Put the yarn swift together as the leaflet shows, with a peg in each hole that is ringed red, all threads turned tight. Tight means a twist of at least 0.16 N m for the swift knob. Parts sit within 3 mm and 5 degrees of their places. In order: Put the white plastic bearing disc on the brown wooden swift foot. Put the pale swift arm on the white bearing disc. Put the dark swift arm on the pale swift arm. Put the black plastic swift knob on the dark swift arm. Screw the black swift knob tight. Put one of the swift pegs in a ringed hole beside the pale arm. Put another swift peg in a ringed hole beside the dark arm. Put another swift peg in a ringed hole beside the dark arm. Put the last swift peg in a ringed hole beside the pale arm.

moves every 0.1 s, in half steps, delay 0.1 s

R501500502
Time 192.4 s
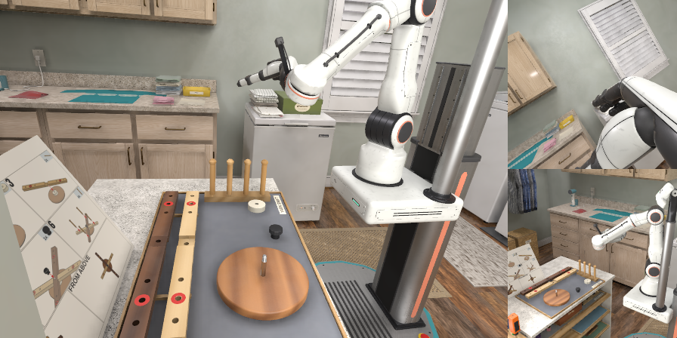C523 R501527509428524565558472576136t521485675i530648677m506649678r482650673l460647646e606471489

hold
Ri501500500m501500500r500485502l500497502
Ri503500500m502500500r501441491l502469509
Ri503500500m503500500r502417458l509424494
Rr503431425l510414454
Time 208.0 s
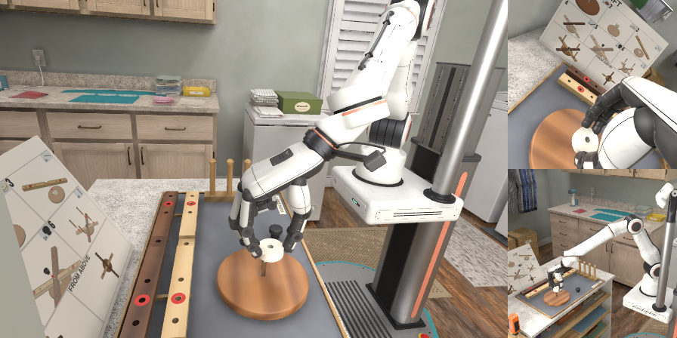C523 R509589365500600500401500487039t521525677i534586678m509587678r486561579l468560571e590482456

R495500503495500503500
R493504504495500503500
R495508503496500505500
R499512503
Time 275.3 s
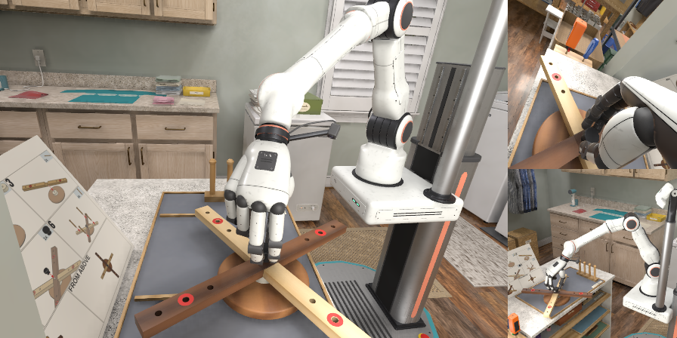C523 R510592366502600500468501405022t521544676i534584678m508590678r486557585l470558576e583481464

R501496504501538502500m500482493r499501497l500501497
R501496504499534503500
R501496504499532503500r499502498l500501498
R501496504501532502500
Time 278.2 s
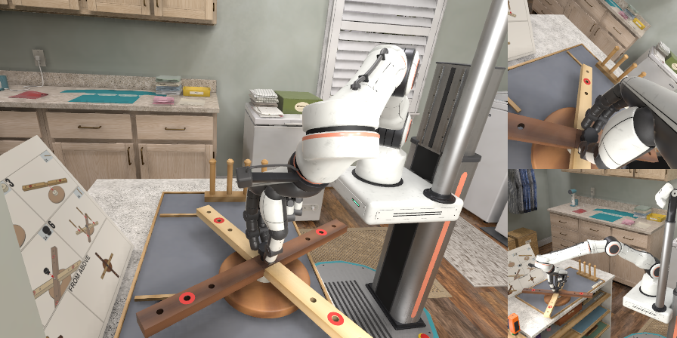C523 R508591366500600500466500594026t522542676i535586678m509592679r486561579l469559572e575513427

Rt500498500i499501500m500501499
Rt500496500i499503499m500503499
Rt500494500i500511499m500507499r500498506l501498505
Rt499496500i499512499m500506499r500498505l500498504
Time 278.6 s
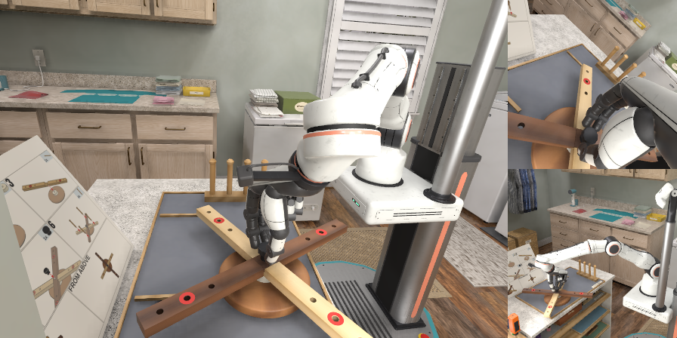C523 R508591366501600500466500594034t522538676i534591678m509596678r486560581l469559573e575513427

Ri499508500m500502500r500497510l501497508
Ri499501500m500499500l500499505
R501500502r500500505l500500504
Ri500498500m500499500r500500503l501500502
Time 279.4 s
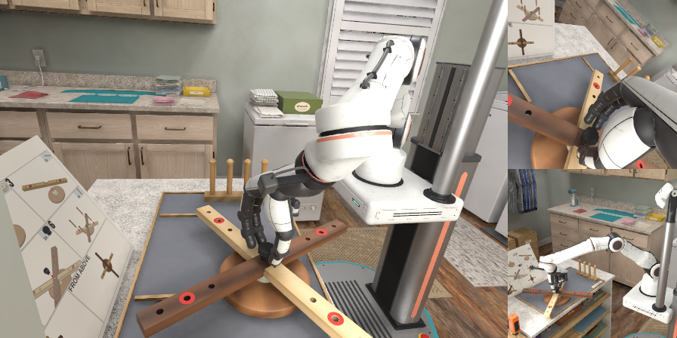C523 R508592366501600501436500577040t521536676i533597678m509598678r486557593l470556584e580502433

R503494501499416503500
R504494502497412502500
R506494501497410502500
R504496502498408501500
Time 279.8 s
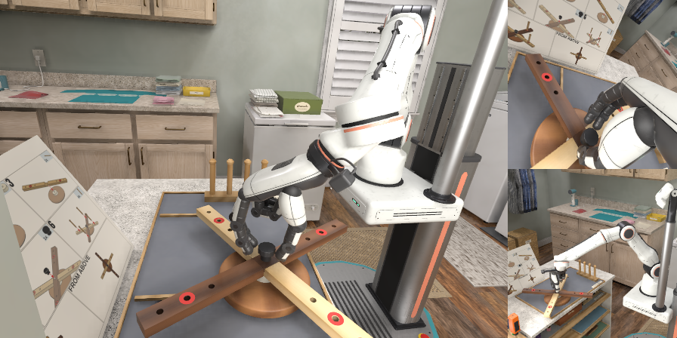C523 R508592366501600501402501522040t521536676i533597678m509597678r486557594l469556584e588487448

R506496501498408501500
R505496504496416501500
R503494505496436501500
R502496503496454501500
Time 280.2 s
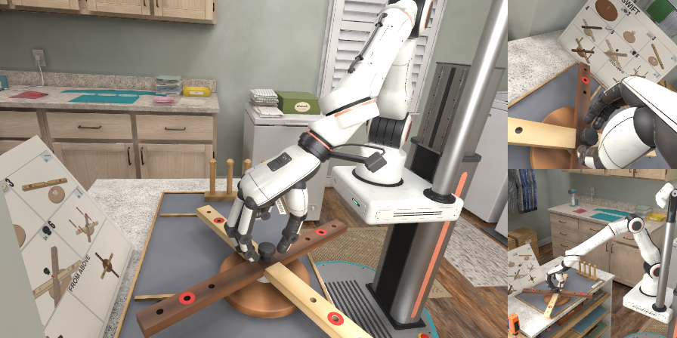C523 R509592366501600502408501461040t521536676i533597678m509597678r486557594l469556584e590480460

R501496502497460499500
R502496503497460499500
R502496503497462499500
R499496503497466499500
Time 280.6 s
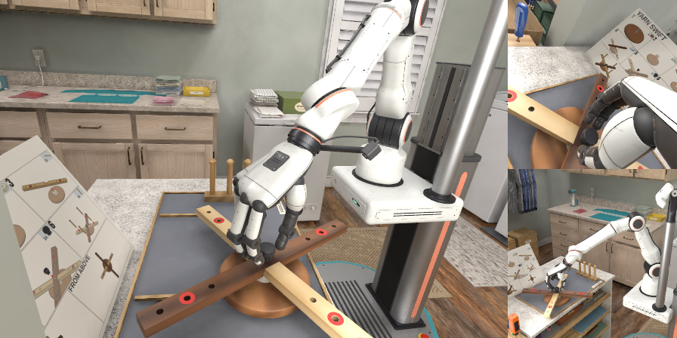C523 R510592366500600501424501436040t521536676i533597678m509597678r486557594l469556584e589479464

R499496503497468499500
R501498502497468499500
R501496502497468499500
R501496502499466498500
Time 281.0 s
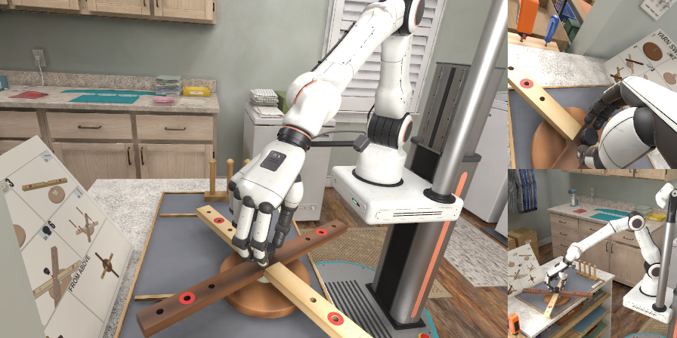C523 R510592366500600501442501419040t521536676i533597678m509597678r486557594l469556584e587479465

R499496503499466498500
R499498503497462499500
R502498503497458499500
R501496502499458498500
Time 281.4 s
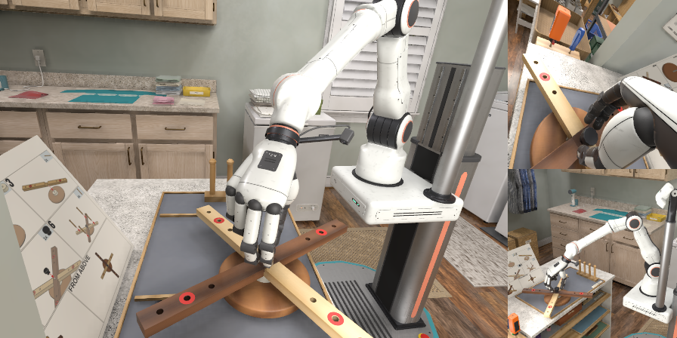C523 R510592366499600501467501405040t521536676i533597678m509597678r486557594l469556584e583481464

R499496503499458498500
R499496503499448498500
R501498504499434498500
R499498503498426497500
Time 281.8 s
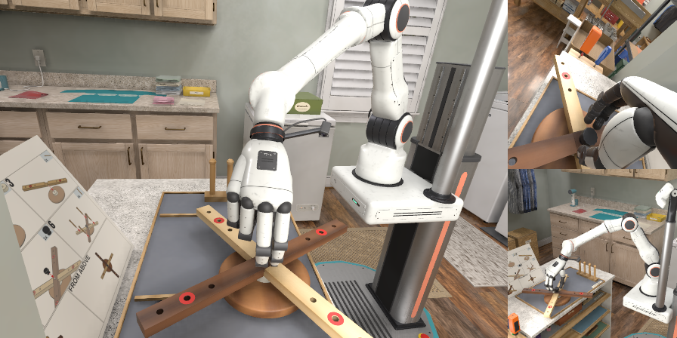C523 R510591367499600501508501400040t521536676i533597678m509597678r486557594l469556584e575485461

R499498503498420497500
R499498503501414497500
R499498503502416499500
R499498503502418496500
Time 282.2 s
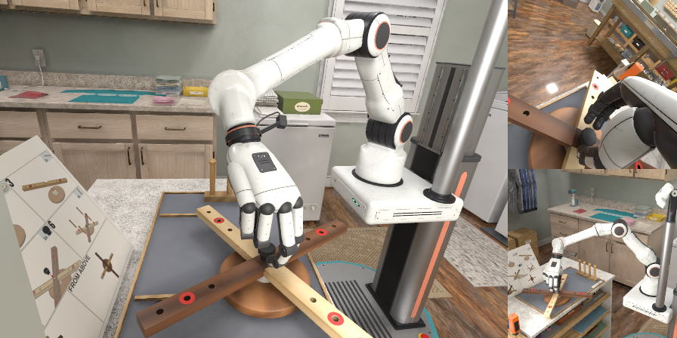C523 R509591367498600499565500424040t521536676i533597678m509597678r486557594l469556584e562498452

R501498504502428496500
R499502503503460498500
R501500502503488498500
hold
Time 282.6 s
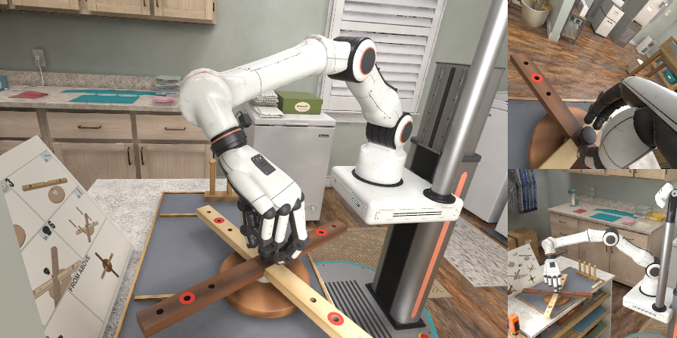C523 R509592367500600500587500451040t521536676i533597678m509597678r486557594l469556584e556509445

hold
R505496504t500502500i500498500m500496500
R506496506t500504500i500497500m500495500
Ri500496500m500495500
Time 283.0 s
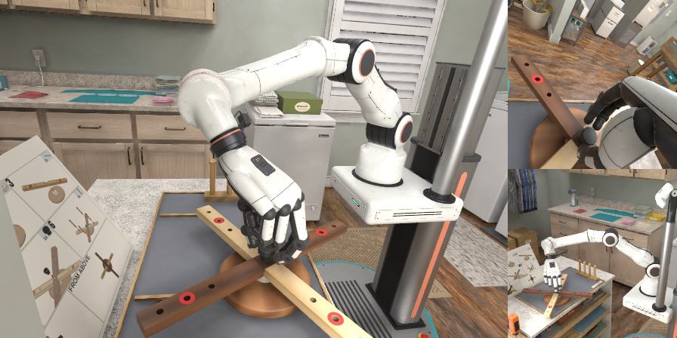C523 R510591367500600500587500450036t521538676i533595678m509594678r486557594l469556584e556509445

R503498505t500503500i500496500m500495500
Rt500503500i500496500m500495500
Rt500498500i500496500m500495500
Rt500498500i500496500m500500499
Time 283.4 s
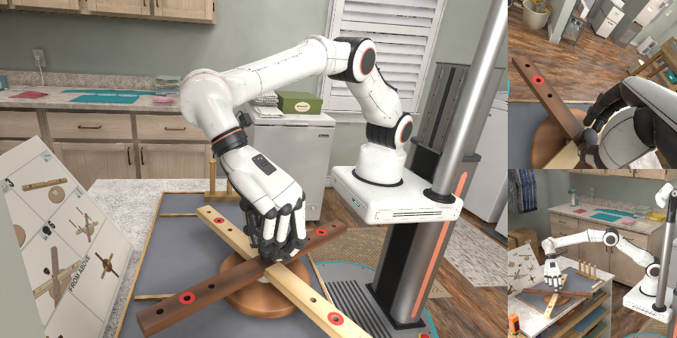C523 R510591368500600500587500450030t521539677i533590678m509590679r486557594l469556584e556509445

Ri500496500m500500499
Ri500496500
R501498502500504500500i500496500
R503498501500534500500i500496500
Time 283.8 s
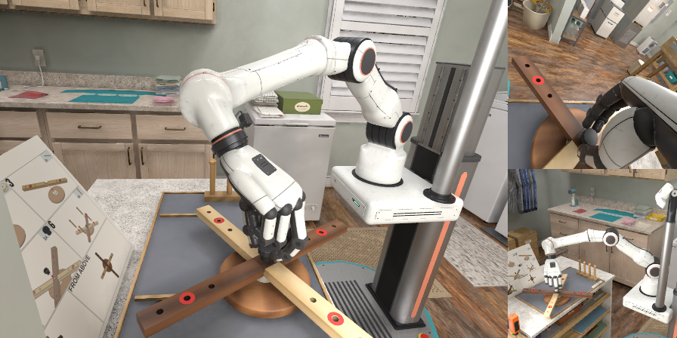C523 R510592368501600501586500449029t521538676i533586678m509590678r486557594l469556584e557508446

R503496501498564501500t500501500i500501500
R502494503498580501500t501513497i499496498m499495498r500500498l501500499
R502496503498584501500t502525493i498490496m499489496r500500496l501501496
R504496502497586502500t503533490i498485495m499485494r500500496
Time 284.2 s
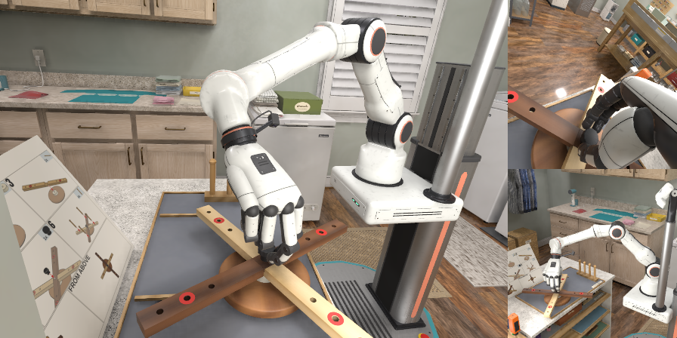C523 R510592367502600502547501412024t521541676i533584677m509589677r486557592l470556583e566494455

R504496502498584504500t504530490m499485494r500500496l501501496
R503496501498580504500t504531490i498486495m499484494r500500496l501501497
R503496501498568504500t504530490i497486495m499483493r500500496l501501497
R502496503498554504500r500501496l500501497
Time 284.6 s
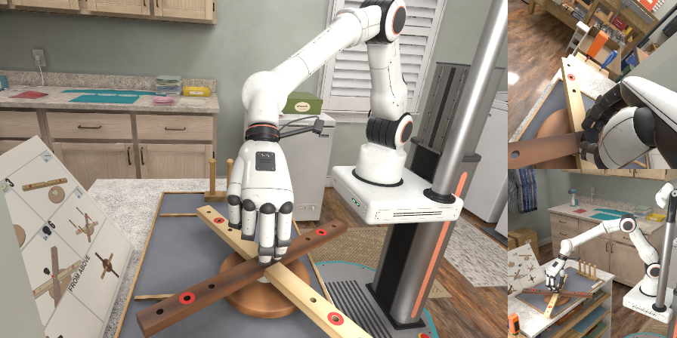C523 R510592367502600501489501401022t521543676i534583677m508589678r486557587l470557578e578483463

R502496503498544504500r500501496l500500497
R502498503499544503500r500501496l500501497
R502498503501544502500
R502498503501538502500t503529490i497485495r499501497l500501497
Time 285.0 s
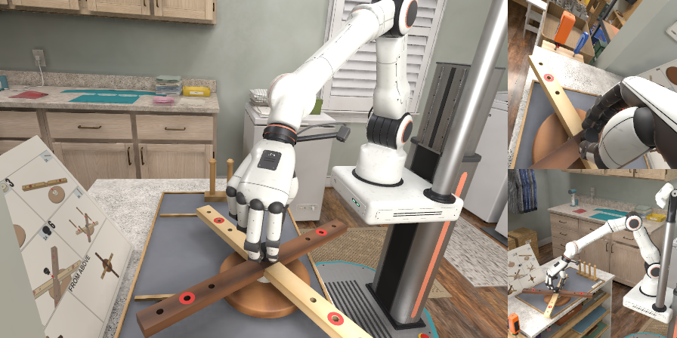C523 R510592367501600500457501410022t521544676i534583677m508590678r486558582l470559574e584480465

R502498503501534502500
R501498504501534502500
R502498506501532502500r500502499
R502498506501532502500
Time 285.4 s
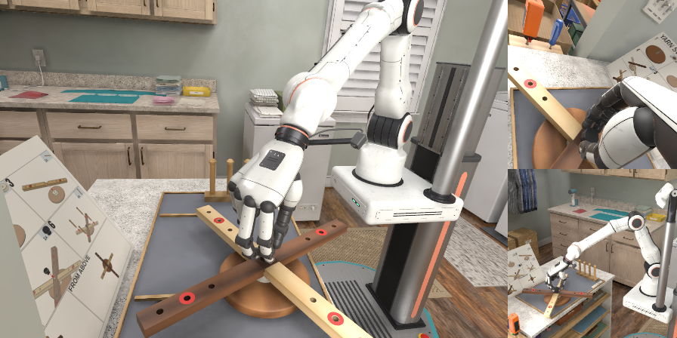C523 R510592366501600499436500424022t521544676i534584678m508590678r486559580l469559572e588479465

R502498506503534501500
R502498506503536501500
R502498506503538501500
R502498506504540502500
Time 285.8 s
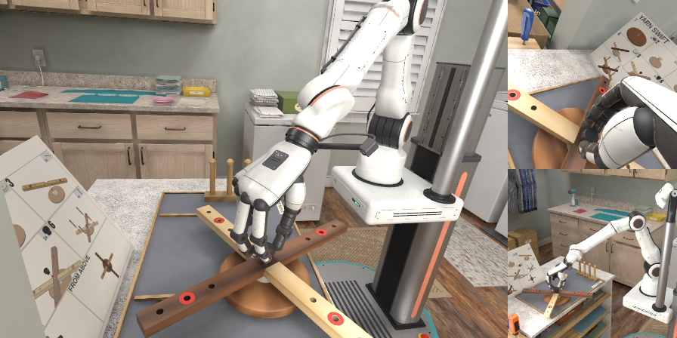C523 R510592366501600499420501440022t521544676i534584678m508590678r486560580l469559572e589479464

R502498506504540502500
R502496506501542502500
R502496506503558501500
R502496506503576501500
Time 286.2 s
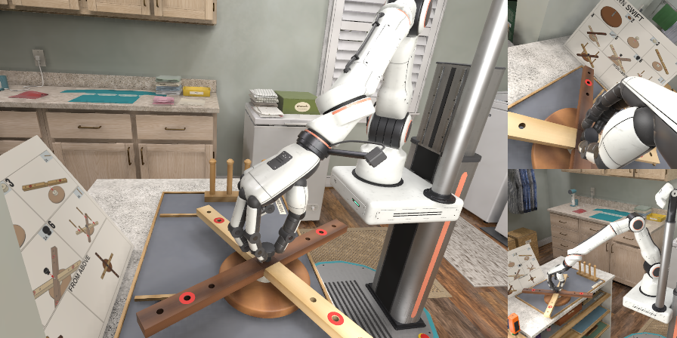C523 R510592366501600499403501475022t522544676i534584678m508589678r486560580l469559572e590481459

R499496503503590501500
R501496504502594499500
R501496504502592499500
R502496503504590499500
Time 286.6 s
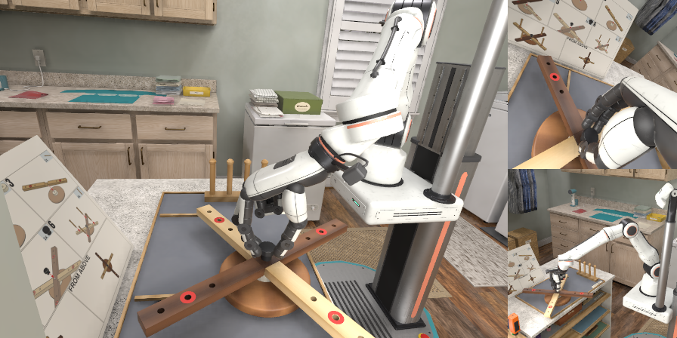C523 R509592366500600499409501542022t522543676i534584678m508589678r486560580l469559572e587490445

R502496503503588498500
R504496502501580497500t501529490i497484494r499501499
R505496504501574497500
R504496502501564497500
